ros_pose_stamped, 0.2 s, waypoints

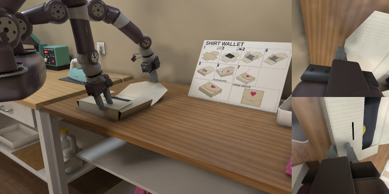R 361 97 52, 25 23 -94, 76 55 34, 37. L 660 337 70, 29 19 -94, -78 -53 -35, 0. Base. Camera 235 -951 397, 26 92 -29, 96 -29 -4
right_pose: {position: {x: 0.3606, y: 0.0971, z: 0.0516}, orientation: {x: 0.446, y: 0.878, z: 0.162, w: 0.060}}
right_gripper: {position: 0.0367}
left_pose: {position: {x: 0.6596, y: 0.3370, z: 0.0705}, orientation: {x: -0.870, y: 0.461, z: -0.085, w: 0.155}}
left_gripper: {position: 0.0000}
base: {forward: 0.0000, left: 0.0000, turn_left: 0.000}

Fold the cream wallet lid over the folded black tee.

right_pose: {position: {x: 0.3622, y: 0.0988, z: 0.0511}, orientation: {x: 0.446, y: 0.878, z: 0.165, w: 0.060}}
right_gripper: {position: 0.0362}
left_pose: {position: {x: 0.6410, y: 0.3238, z: 0.1093}, orientation: {x: -0.872, y: 0.463, z: -0.072, w: 0.141}}
